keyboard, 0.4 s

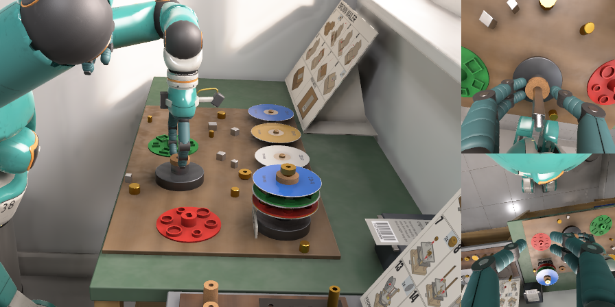R -203 260 878, 0 100 0, 7 0 100, 37, tips 0 -28 145, 12 27 147, -12 27 147. L -77 501 1047, -1 100 -2, 20 -2 -98, 38, tips 0 28 145, 12 -26 146, -12 -28 147. Base. Camera 567, 2 43 90, 100 -5 0

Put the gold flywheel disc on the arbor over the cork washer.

R> x1 L> r33 w1 z54 thumb 0 29 0 index 0 -29 0 middle 0 -27 0
